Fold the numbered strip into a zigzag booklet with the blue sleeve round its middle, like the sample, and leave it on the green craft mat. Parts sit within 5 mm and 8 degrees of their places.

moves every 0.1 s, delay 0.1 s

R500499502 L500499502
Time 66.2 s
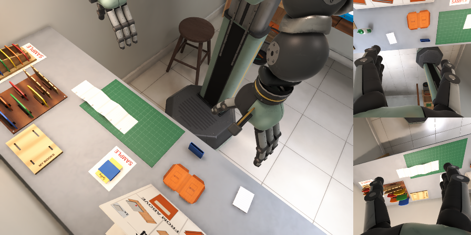C558 R466613399500600501566500425126t500425645i523574647m500574647r477574647e464518471 L549605309500600500435500576126t500576645i523426647m500426647r477426647e614515343

B504499503
B513496511
B525492522
B535490530
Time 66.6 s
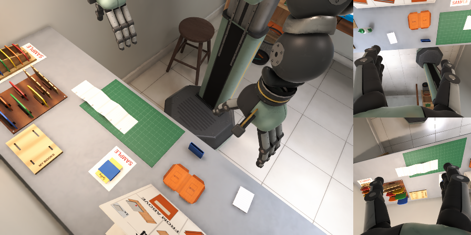C558 R464612394500600500568501427126t500425645i523574647m500574647r477574647e459518465 L550605306499600500432500573126t500576645i523426647m500426647r477426647e613515341

B541488535
B541488535
B538489532
B529492525
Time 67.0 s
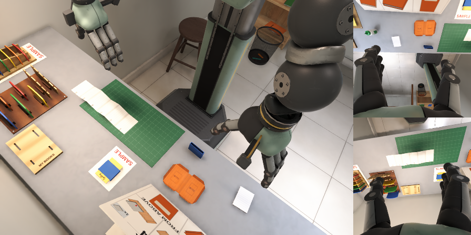C558 R455613372500600501575501434126t500425645i523574647m500574647r477574647e444518444 L549606294500600500425500566126t500576645i523426647m500426647r477426647e610515337

B517495516
B506498507
R503498504
hold
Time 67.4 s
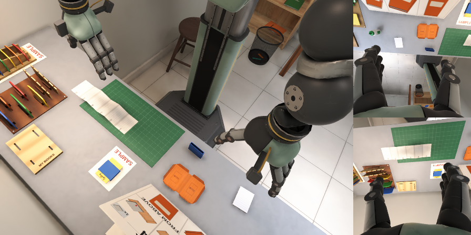C558 R455612368500600501577501437126t500425645i523574647m500574647r477574647e441518438 L551605292500600500423500564126t500576645i523426647m500426647r477426647e611515336

hold
hold
hold
hold
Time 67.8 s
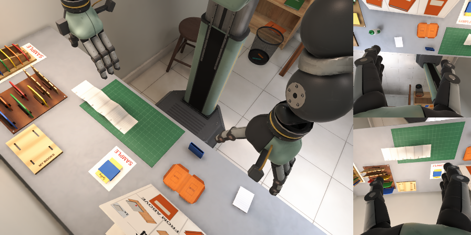C558 R454613367500600501577501437126t500425645i523574647m500574647r477574647e441518438 L551606292500600500423500564126t500576645i523426647m500426647r477426647e610515336

hold
hold
hold
Li500499500r500499500
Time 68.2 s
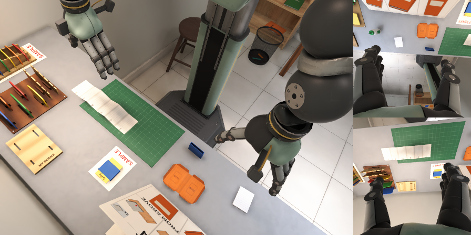C558 R455613368500600501577501437126t500425645i523574647m500574647r477574647e441518438 L551605292500600500423500564126t500576645i523426647m500426647r477426647e610515336

Li500494497r500494497
Li500484492r500484492
Li500480489r500480489
hold
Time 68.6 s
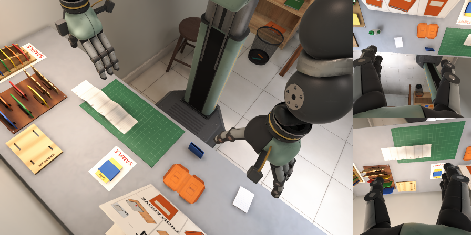C558 R454613367500600501577501437126t500425645i523574647m500574647r477574647e441518438 L551605292500600500423500564126t500576645i523413641m500426647r477413641e610515336

Li500487491r500487491
Li500490492r500490492
hold
hold
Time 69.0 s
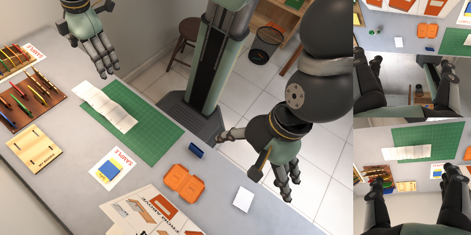C558 R455613368500600501577501437126t500425645i523574647m500574647r477574647e441518438 L551605292500600500423500564126t500576645i523399631m500426647r477399631e610515336

Ri500501500r500501500
Ri500507497r500507497
Ri500516492r500516492
Ri500518490r500518490
Ri500521487r500521487
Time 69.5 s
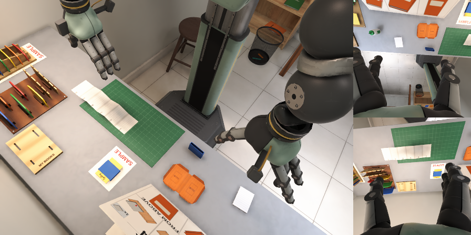C558 R455613368500600501577501437126t500425645i523583643m500574647r477583643e441518438 L551605292500600500423500564126t500576645i523398630m500426647r477398630e610515336

Ri500515489r500515489
Ri500511492r500511492
hold
hold
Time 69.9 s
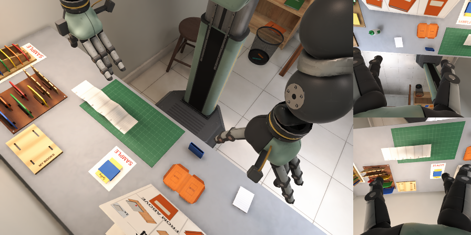C558 R455613368500600501577501437126t500424645i523600632m500574647r477600632e441518438 L551605292500600500423500564126t500576645i523398629m500426647r477398629e610515336

hold
L501499501500499500500
L505498499500498500500
L509497497499495501500
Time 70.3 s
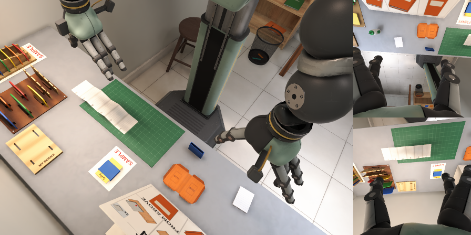C558 R455613368500600501577501437126t500424645i523602629m500574647r477602629e441518438 L552605292500600500422500563126t500576645i523398629m500426647r477398629e611515336

L514497496499493501500
L519497494499491501500e511500502
L522497493499489502500e514500503
L525497492500486503500e517502504
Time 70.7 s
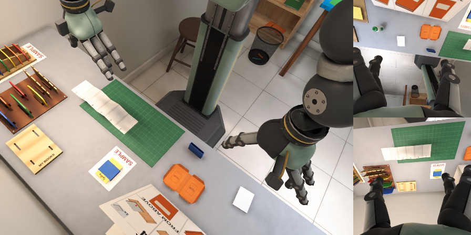C558 R455613367500600501577501437126t500424645i523603629m500574647r477603629e441518438 L558605289498600499416499554126t500576645i523398629m500426647r477398629e617515338

L528499492500484503500e520505504
L531501492500483503500e523507504
L533503494501482504500e525509505
L534506496502480504500e527512506
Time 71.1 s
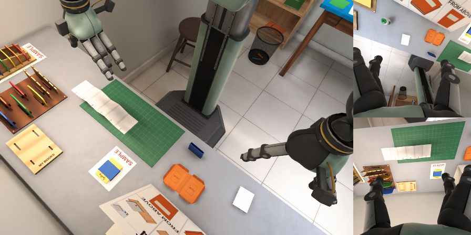C558 R455613368500600501577501437126t500424645i523603629m500574647r477603629e441518438 L571605285493600498405494531126t500576645i523398629m500426647r477398629e629518341

L534509498503479505500e527515506
L534514501504477505500e529518507
L531519504505477506500e528521507
L526523507506477506500e526525506
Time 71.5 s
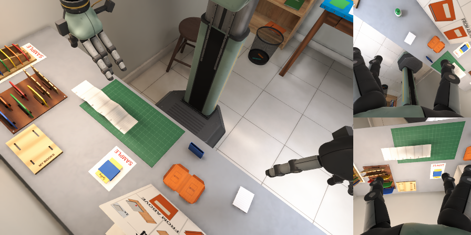C558 R455613368500600501577501437126t500424645i523603629m500574647r477603629e441518438 L586610285485599500401485498126t500576645i523398629m500426647r477398629e643527345

L521528510508477507500e525529506
L514532514510478507500e523534505
L506536518511478508500e518538503
L496538521512480507500e514540502
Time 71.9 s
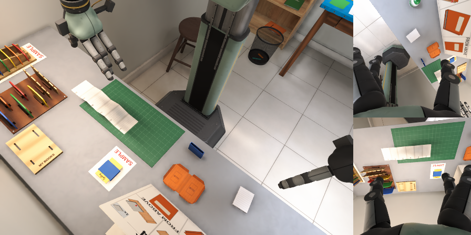C558 R455613368500600501577501437126t500424645i523603629m500574647r477603629e441518438 L594624289472596505411477462126t500576645i523398629m500426647r477398629e654542348

L486540525514481507500e510543500
L476539528515483507500e505547497
L465537531515486507500e498549495
L455536535517487506500e490552493
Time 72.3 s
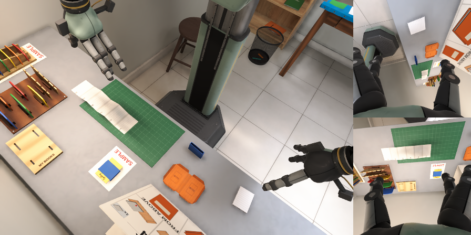C558 R455613368500600501577501437126t500424645i523603629m500574647r477603629e441518438 L585642299458590516428478434126t500576645i523398629m500426647r477398629e656561348

L446531537517490505500e482552491
L438525539516493504500e475548489
L433520542516495503500e468543487
L430513545516497502500e461538485
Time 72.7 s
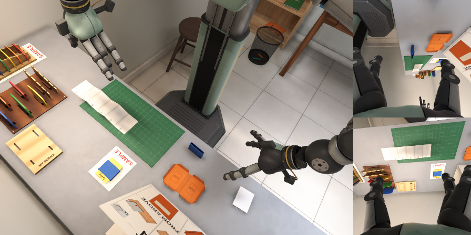C558 R455613368500600501577501437126t500424645i523603629m500574647r477603629e441518438 L563654312449581529439490422126t500576645i523398629m500426647r477398629e649577344

L430506547514500500500e456531484
L430501551512502498500e450525483
L433496552510503497500e447518484
L439492551508504495500e445511485
